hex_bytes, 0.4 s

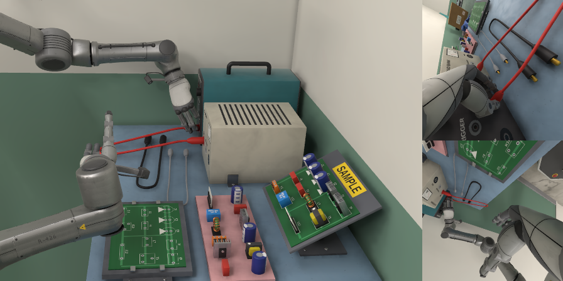R -217 497 1142, -4 -47 88, -31 84 44, 104, tips 9 -10 133, 25 112 135, 7 113 135, -11 113 131. L -32 663 1620, 44 87 21, -14 -17 98, 13, tips 16 -37 133, 27 -66 136, 7 -65 135, -11 -46 60. Base. Camera 723, 2 40 91, 100 -4 0

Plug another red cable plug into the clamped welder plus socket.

80980380180080080000080080080080080080080080080080080080085E80C7DE80E82A80EE5079AA9999A85765C8D08216B38C78008008008028007FD
